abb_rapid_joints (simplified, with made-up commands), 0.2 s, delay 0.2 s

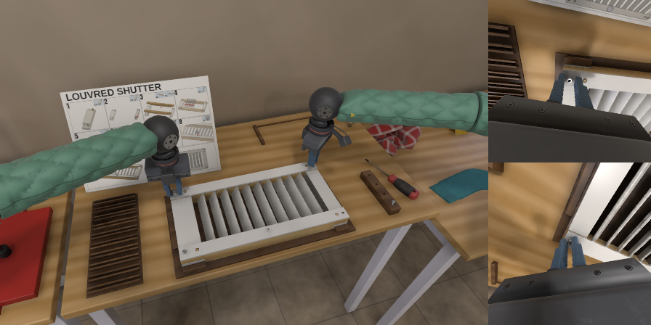R joints 96 49 -98 110 -88 85 -158, 740 -216 67, 0 0 -100, -61 79 0, 10. L joints 104 48 -108 109 96 -79 -127, 744 214 62, 0 -1 -100, -12 -99 1, 20. Torso joints 597. Base. Camera 139 193 736, 68 -21 -70, -29 -96 1
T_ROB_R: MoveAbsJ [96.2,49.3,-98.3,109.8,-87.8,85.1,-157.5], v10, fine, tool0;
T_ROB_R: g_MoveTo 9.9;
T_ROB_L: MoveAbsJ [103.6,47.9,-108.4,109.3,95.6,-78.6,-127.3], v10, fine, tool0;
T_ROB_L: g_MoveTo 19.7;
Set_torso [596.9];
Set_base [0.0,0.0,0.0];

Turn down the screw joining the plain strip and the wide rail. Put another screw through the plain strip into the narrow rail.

T_ROB_R: MoveAbsJ [95.8,49.2,-98.5,109.5,-88.2,84.8,-118.3], v10, fine, tool0;
T_ROB_R: g_MoveTo 0.0;
T_ROB_L: MoveAbsJ [104.9,47.5,-110.3,109.3,95.9,-77.5,-76.0], v40, fine, tool0;
Set_torso [598.1];
